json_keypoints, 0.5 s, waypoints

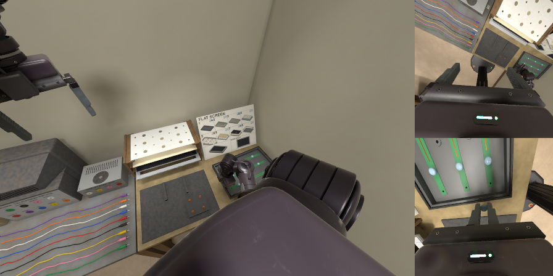R 297 -359 62, 0 1 -100, -93 37 0, 15. L 511 24 604, 0 0 -100, 0 -100 0, 110. Base. Head -43 47. Camera 113 -56 806, 50 -46 -73, -68 -73 0
{"right": {"points": [297.1, -359.8, 181.9, 313.0, -365.6, 61.9, 280.9, -352.7, 62.0]}, "left": {"points": [511.6, 23.5, 723.7, 511.4, -41.2, 603.6, 511.4, 88.8, 603.9]}, "base": [0.0, 0.0, 0.000], "head": [-0.748, 0.821]}

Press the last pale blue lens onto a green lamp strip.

{"right": {"points": [223.6, -538.6, 181.1, 232.5, -542.4, 61.0, 213.7, -534.8, 61.1]}, "left": {"points": [511.9, 23.5, 723.5, 511.8, -41.3, 603.5, 511.8, 88.7, 603.6]}, "base": [-0.1, 0.0, 0.000], "head": [-0.746, 0.821]}
